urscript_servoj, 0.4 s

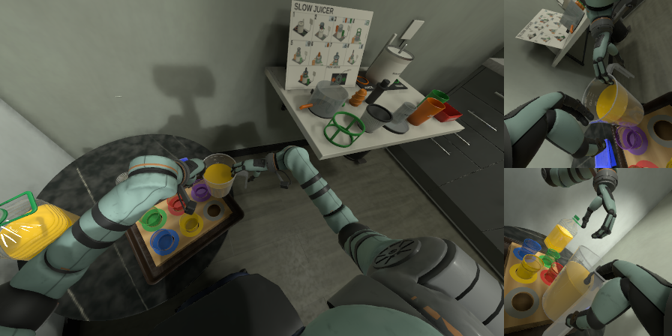R joints 18 35 3 105 103 -77 -30, 498 -227 636, 12 35 -93, 51 78 36, 51, tips 13 7 105, 18 71 106, 3 69 106. L joints 61 17 -45 108 55 -98 44, 508 -70 712, 15 6 -99, -58 81 -4, 32, tips 13 -17 104, 18 -62 105, 4 -62 105. Torso joints 94. Base. Head -29 39. Camera 246 -43 1172, 42 -37 -83, -45 -88 16
servoj([0.3206, 0.6091, 0.0606, 1.8295, 1.7947, -1.3392, -0.5232]) # right
rq_move(95) # right
set_thumb([0.013, 0.007, 0.105]) # right
set_index([0.018, 0.071, 0.106]) # right
set_middle([0.003, 0.069, 0.106]) # right
servoj([1.0654, 0.3033, -0.7807, 1.8873, 0.9669, -1.7175, 0.7734]) # left
rq_move(153) # left
set_thumb([0.013, -0.017, 0.104]) # left
set_index([0.018, -0.062, 0.105]) # left
set_middle([0.004, -0.062, 0.105]) # left
set_torso([0.094])
set_base([0.000, 0.000, 0.0000])
set_head([-0.4975, 0.6803])

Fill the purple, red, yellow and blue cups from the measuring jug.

servoj([0.3137, 0.6033, 0.0710, 1.8317, 1.8123, -1.3345, -0.5415]) # right
rq_move(142) # right
set_thumb([0.015, 0.042, 0.096]) # right
set_index([0.017, 0.062, 0.106]) # right
set_middle([0.004, 0.059, 0.103]) # right
servoj([1.1546, 0.2812, -0.7913, 1.7818, 1.0592, -1.5947, 0.5480]) # left
rq_move(152) # left
set_base([0.000, 0.000, -0.0004])
set_head([-0.4946, 0.6811])
